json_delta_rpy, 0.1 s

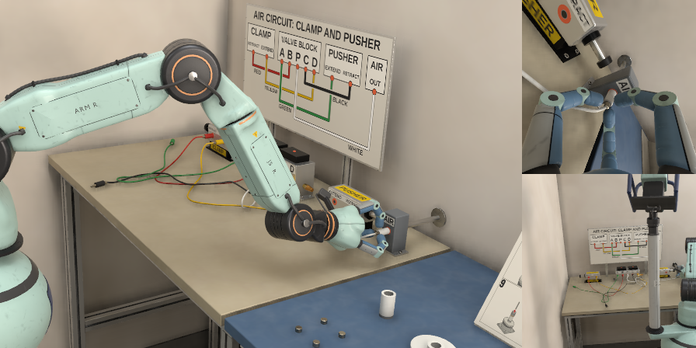R 723 -204 51, 96 1 -30, 16 -86 49, 18, tips 0 -18 132, 14 8 131, -15 9 132. Base. Camera -275 -1205 671, 53 78 -34, 83 -55 4

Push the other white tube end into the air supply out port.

{"arm": {"position": {"x": -2.7, "y": -0.1, "z": 2.8}, "rotation": {"roll": 0.1, "pitch": 0.8, "yaw": 0.0}, "grip": 0.19}}
